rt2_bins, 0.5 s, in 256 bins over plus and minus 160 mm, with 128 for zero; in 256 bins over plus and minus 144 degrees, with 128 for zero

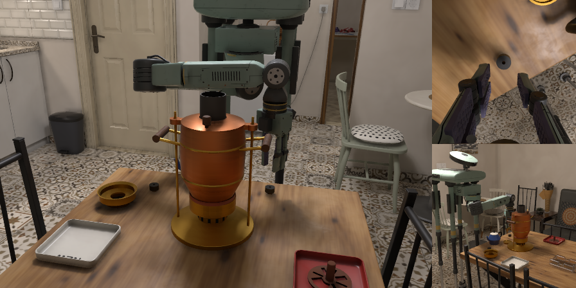R 527 140 99, 0 1 -100, -55 -84 -1, 36. Base. Camera 1523 215 522, -91 -22 -35, -23 97 1

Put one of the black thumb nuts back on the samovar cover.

0 128 128 106 128 128 130 178 128 128 128
